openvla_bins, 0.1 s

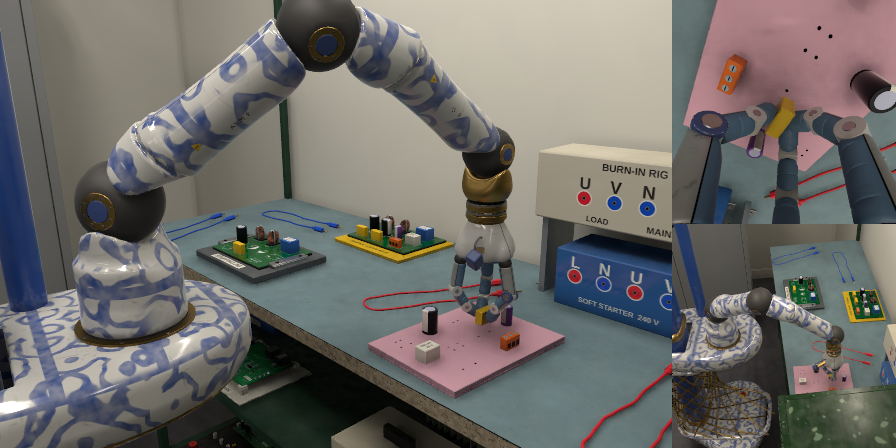R 231 136 937, 4 96 28, -60 -20 77, 7, tips 0 -15 146, 5 8 142, -5 8 142. Base. Camera 444, -3 -96 -27

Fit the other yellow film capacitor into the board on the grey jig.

127 117 126 130 130 124 11 128 128 128 128 128 128 128 128 128 128 128 128
